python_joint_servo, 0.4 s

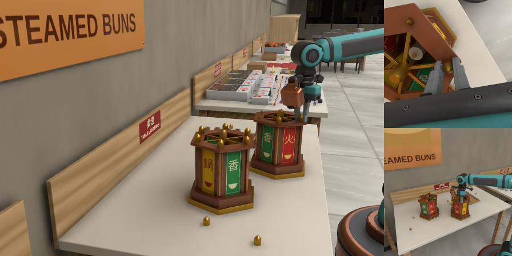R joints -30 -10 108 0 82 -38, 483 248 216, 0 0 -100, -93 37 0, 18. Camera 417 1602 580, 32 -90 -29, -94 -33 0
arm.servo_j([-0.532, -0.179, 1.891, -0.001, 1.429, -0.663])
arm.gripper.move(0.018)

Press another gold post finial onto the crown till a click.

arm.servo_j([-0.531, -0.180, 1.875, -0.001, 1.446, -0.663])
arm.gripper.move(0.032)
